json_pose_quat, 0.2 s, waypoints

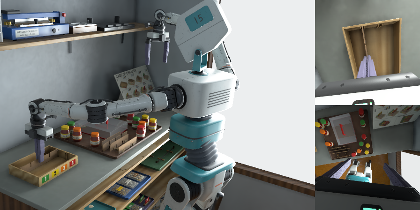R 436 -63 1278, 0 0 -100, 0 -100 0, 128. L 412 660 892, 0 0 -100, -95 -31 0, 2. Base. Camera -920 1262 1679, 67 -67 -33, -69 -72 8
{"right": {"position": [0.436, -0.063, 1.278], "rotation": [0.000, -1.000, 0.000, 0.000], "gripper": 0.128}, "left": {"position": [0.412, 0.660, 0.892], "rotation": [0.001, -0.811, 0.586, -0.002], "gripper": 0.002}, "base": [0.000, 0.000, 0.000]}

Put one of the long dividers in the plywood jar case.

{"left": {"position": [0.412, 0.660, 0.888], "rotation": [0.002, -0.810, 0.586, -0.002], "gripper": 0.000}}
